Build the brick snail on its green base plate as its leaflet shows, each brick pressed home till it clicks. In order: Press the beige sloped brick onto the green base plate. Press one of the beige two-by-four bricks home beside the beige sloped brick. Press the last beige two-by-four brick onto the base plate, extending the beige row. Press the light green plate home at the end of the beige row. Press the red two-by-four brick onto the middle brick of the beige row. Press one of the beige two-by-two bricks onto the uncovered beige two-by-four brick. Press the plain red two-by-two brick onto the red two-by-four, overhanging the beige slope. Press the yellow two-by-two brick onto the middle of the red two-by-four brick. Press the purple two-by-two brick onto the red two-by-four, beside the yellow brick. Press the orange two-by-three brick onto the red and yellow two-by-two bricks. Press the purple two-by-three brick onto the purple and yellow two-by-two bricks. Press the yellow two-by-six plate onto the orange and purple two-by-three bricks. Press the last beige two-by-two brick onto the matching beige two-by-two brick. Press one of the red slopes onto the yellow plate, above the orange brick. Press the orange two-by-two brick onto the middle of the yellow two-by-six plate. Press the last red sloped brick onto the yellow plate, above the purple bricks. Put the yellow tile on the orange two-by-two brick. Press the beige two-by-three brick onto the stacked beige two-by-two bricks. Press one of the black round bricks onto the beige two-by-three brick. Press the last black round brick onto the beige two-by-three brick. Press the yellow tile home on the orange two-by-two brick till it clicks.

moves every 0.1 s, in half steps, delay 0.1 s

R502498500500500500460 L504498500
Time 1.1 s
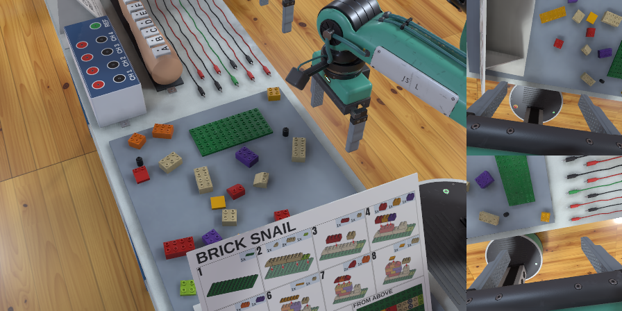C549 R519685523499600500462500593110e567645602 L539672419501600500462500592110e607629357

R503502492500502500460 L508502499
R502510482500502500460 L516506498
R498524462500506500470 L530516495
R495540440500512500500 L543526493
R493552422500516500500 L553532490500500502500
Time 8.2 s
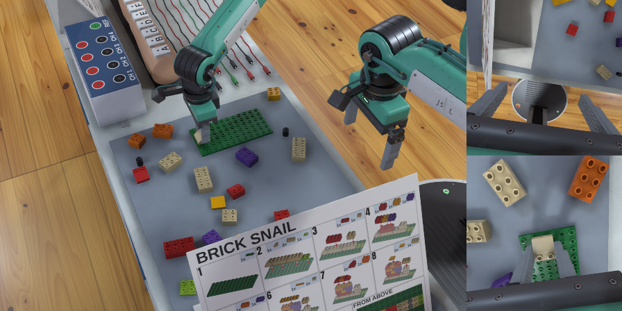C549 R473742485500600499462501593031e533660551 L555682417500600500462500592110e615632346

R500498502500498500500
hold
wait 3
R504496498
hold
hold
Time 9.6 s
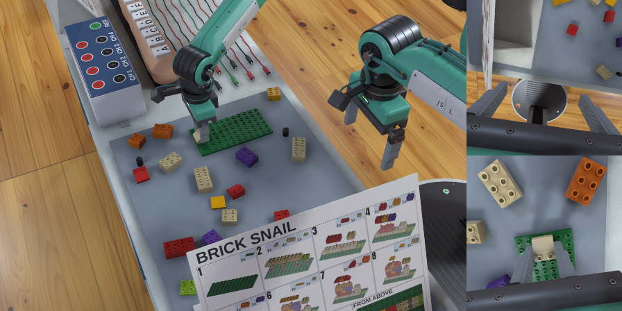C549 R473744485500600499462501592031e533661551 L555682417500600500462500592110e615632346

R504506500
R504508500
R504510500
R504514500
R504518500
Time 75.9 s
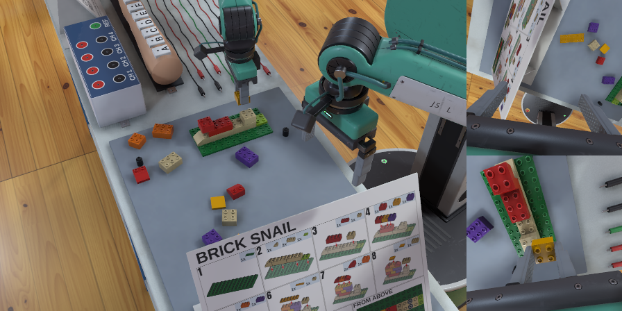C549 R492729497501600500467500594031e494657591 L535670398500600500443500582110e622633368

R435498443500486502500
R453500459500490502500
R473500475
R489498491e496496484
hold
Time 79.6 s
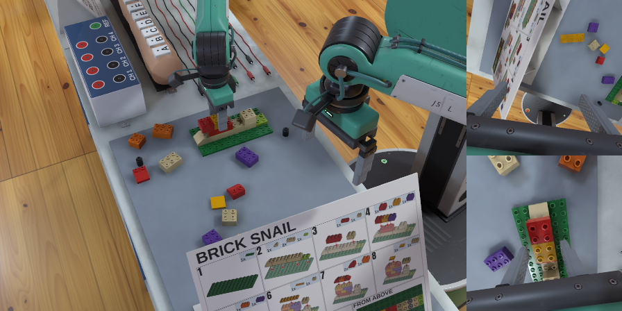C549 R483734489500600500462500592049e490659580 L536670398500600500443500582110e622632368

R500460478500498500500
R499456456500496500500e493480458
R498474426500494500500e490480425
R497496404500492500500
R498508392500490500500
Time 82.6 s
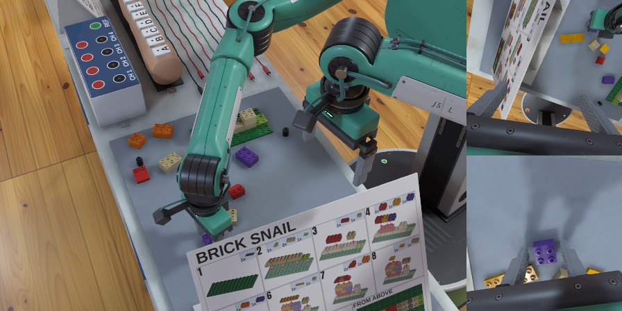C549 R480747410500600500439500580049e505674498 L536670398500600500443500582110e622632368

hold
hold
R502498504500500500460
R502498504500500500460
R500496502500500500461
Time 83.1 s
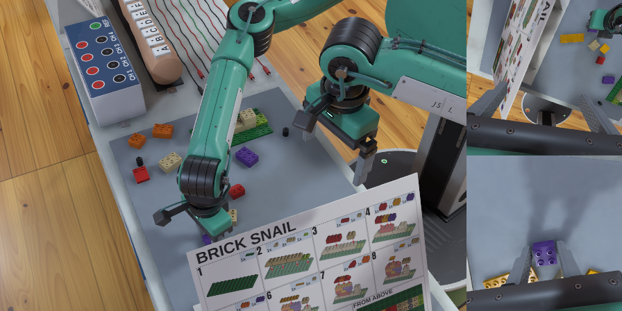C549 R480747410500600500439500580030e505675498 L536670398500600500443500582110e622632368

hold
R502496502
R502486504
R500472504
R501448508500502500500e497468506
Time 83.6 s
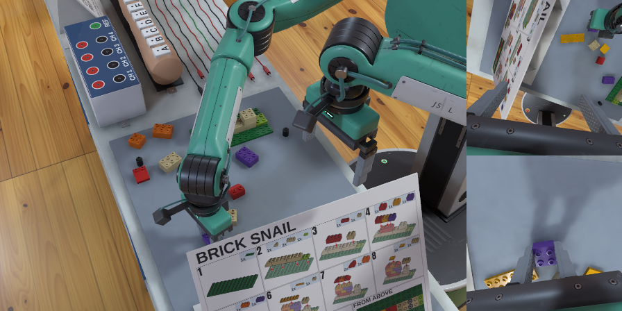C549 R480744410500600500439500579031e505673499 L536670398500600500443500582110e622632368

R504432520500504500500
R506436552500506500500
R510456585500506498500
R512472603500508498500
R512480607500510498500
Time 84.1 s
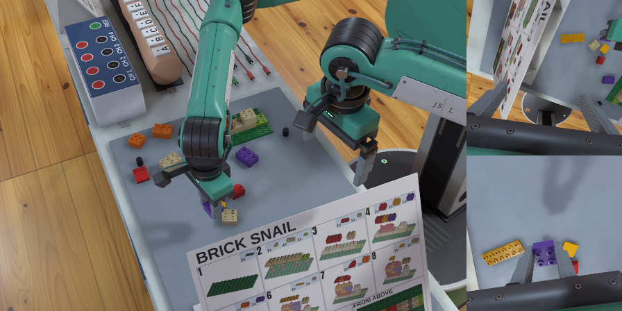C549 R482730429500600499445500583031e495661518 L536670398500600500443500582110e622633368

R514486607502510498500
R514488609502510500500
R514492609502510500500
R514492609502510498500
R514494607502510498500e491492600
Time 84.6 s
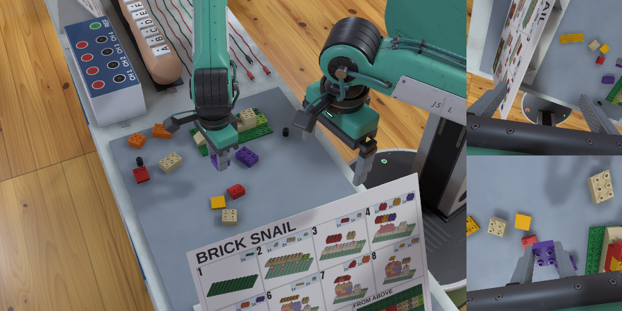C549 R486727458500600500453500588031e488656547 L536670398500600500443500582110e622633368

R512494607500510500500e497490599
R512496607500510500500e503494598
R514500607502508498500
R513502597502506498500
R511504583502506500500
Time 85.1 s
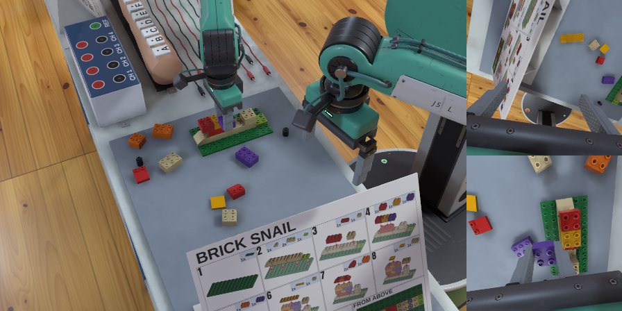C549 R489727485500600499460501591031e490655575 L536670398500600500443500582110e622632368

R508508557
R506510534500502500500
R504506514
R502502504
hold
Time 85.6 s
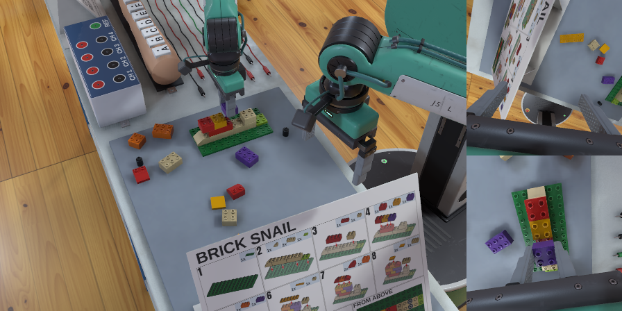C549 R490729492500600499461501592031e492657584 L535670398500600500443500582110e622632368

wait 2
R502500502
R502504502
R502508500
R502510500
R502512500
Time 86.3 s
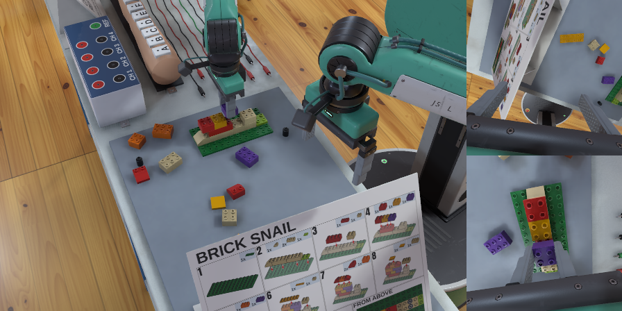C549 R490731492500600499461501592031e491658583 L536670398500600500443500582110e622632368

R502512500
R502512500
R502510502
R502508502
R502506502
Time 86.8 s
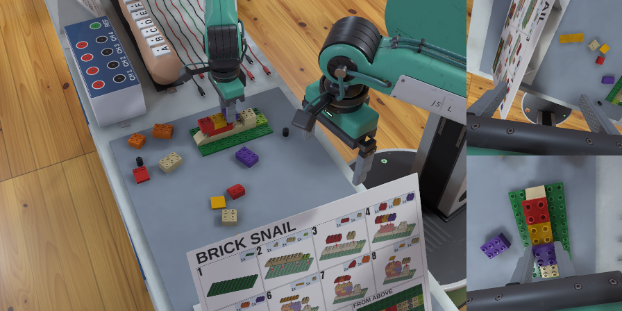C549 R490735492500600499461501592031e491659583 L536670398500600500443500582110e622632368

R502506500
R502506500
R502510500
R502514500
R502516500
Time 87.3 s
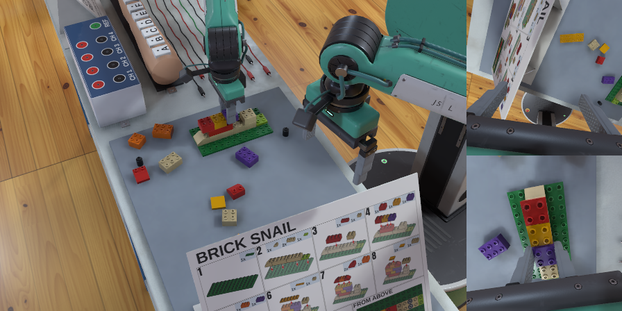C549 R490735492500600499461501592031e491660583 L536670398500600500443500582110e622632368

hold
hold
hold
R502502500e499494494
R502498500500500500518
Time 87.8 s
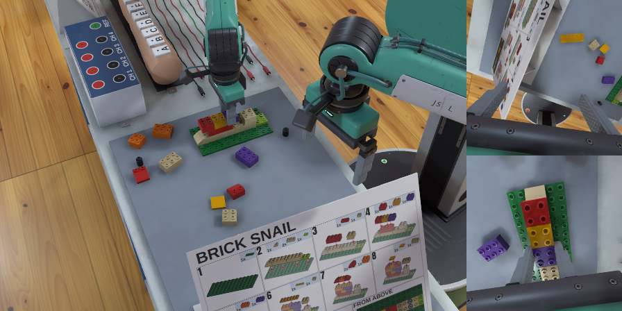C549 R490736492500600500461500592031e491659582 L536670398500600500443500582110e622633368

hold
hold
hold
R502494502
R502486502
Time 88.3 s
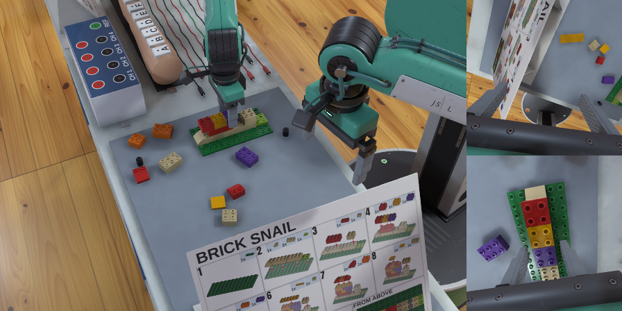C549 R490736492500600500461500592049e491659582 L536670398500600500443500582110e622632368

R500474500500502500500
R494454501500506500500
R483440506500512500500
R453452515500522500500
R422472523500528500500
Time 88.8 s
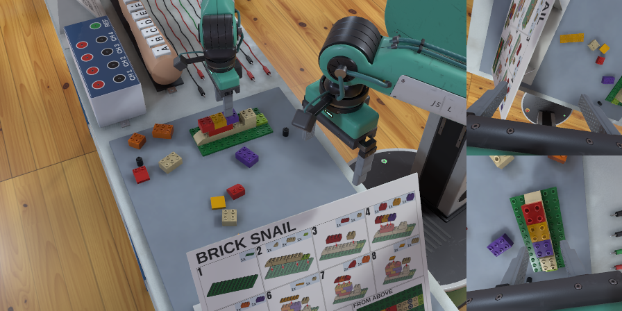C549 R484725493500600499470501595049e492656586 L536670398500600500443500582110e622632368

R406496523500534500500
R403514517502536500500e494506487
R408528502502536502500e491504471
R414538490500536502500
R426542482500530502500
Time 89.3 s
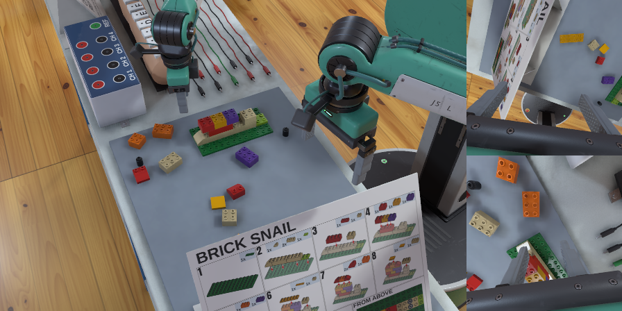C549 R456731495501600500506500600049e491658582 L536670398500600500443500582110e622632368

R439540481500522502500
R460530484500514502500
R477518491500508502500
R491506495
hold
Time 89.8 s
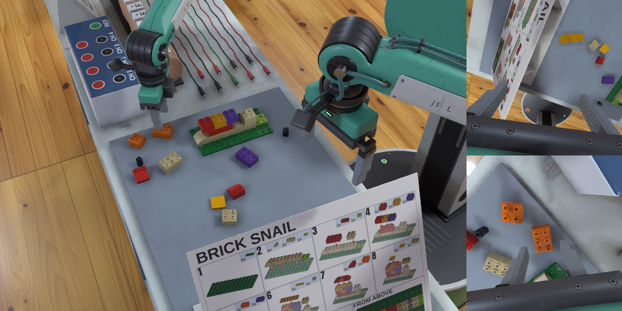C549 R448736493501600500516500599049e489661574 L535670398500600500443500582110e622632368

hold
hold
R502504500
R502510500
R502518500
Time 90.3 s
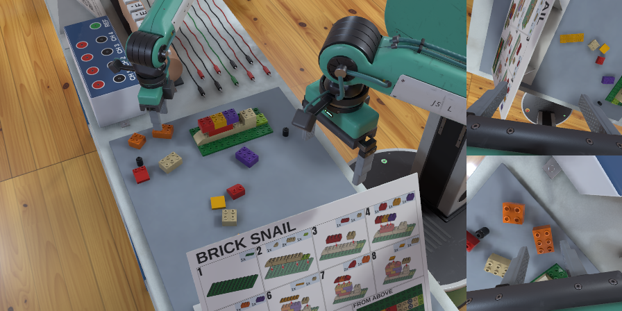C549 R448738492500600500516500599049e489662574 L536670398500600500443500582110e622632368

R502526500
R502532500
R502530500
R502522500
R502512500500502502460
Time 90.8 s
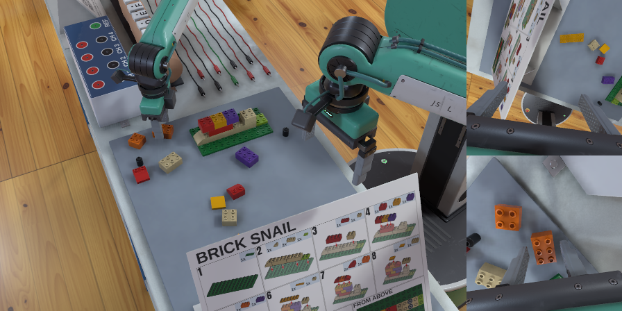C549 R448746492500600500516500599049e488665573 L535670398500600500443500582110e622632368

R502502502500502502460
R504498502500500500460
hold
R502496500
R502486500
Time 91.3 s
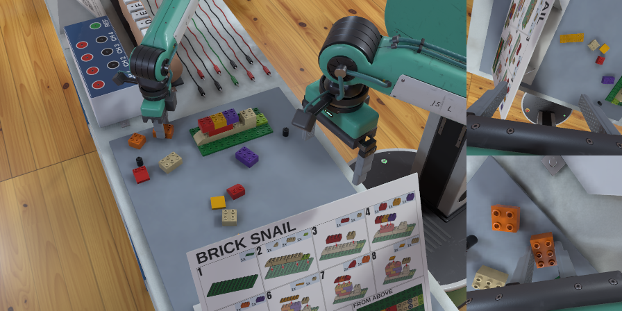C549 R448746492500600500516500599031e488666573 L535670398500600500443500582110e622632368

R502470500500498500500
R502444500500492500500e502474502
R508424503500482500500e505466511
R536422514500470500500e510466531
R565432521500462500500
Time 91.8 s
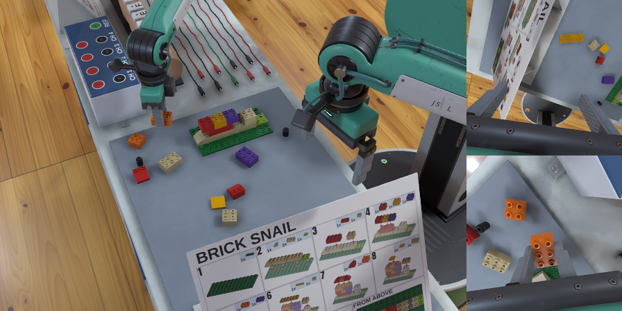C549 R453730494499600500499500600031e490659577 L535670398500600500443500582110e622632368

R586456510500456500500
R597482489500456498500
R591500470500462498500
R576506461500468498500
R555508466500478498500
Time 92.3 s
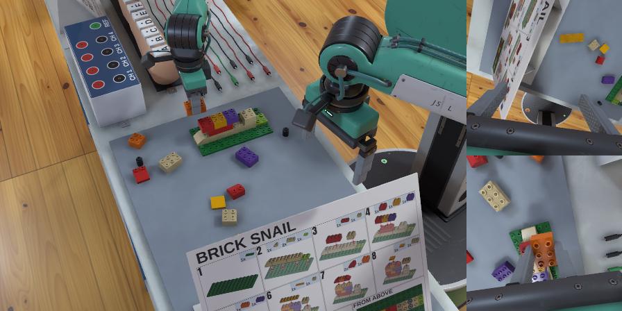C549 R475727489500600500464500593031e491657581 L535670398500600500443500582110e622632368

R534504478500488500500
R515502490
hold
R502498502
hold
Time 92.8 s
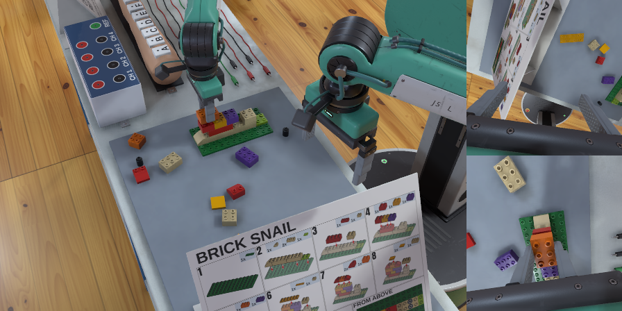C549 R478728487500600500461500592031e490657578 L535670398500600500443500582110e622632368

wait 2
R504500500
R504502498
R504504500e499496492
R502506500
R502506500
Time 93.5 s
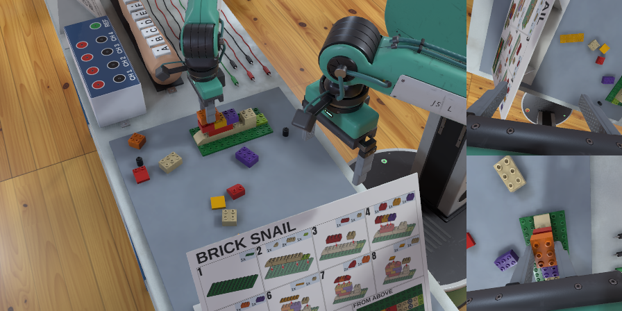C549 R478729487500600500461500592031e490656578 L536670398500600500443500582110e622632368

R502508502
R502510502
R502514502
R502520500
R502524500
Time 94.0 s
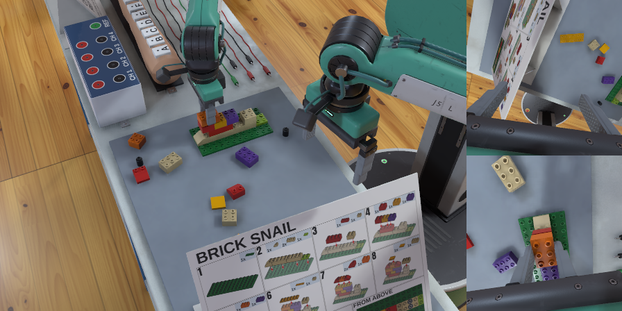C549 R478730487499600499461500592031e490657577 L536670398500600500443500582110e622632368

hold
hold
R502520502
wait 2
R502508502
R502500500500500498518
R502498500
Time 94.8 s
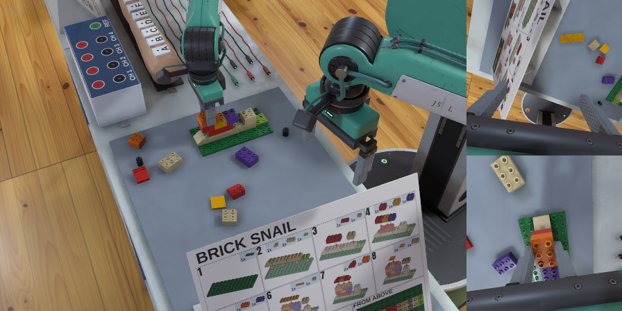C549 R478731486500600500461500592033e490658577 L535670398500600500443500582110e622633368

hold
hold
R504494502
R502486500
R504476498500504502500
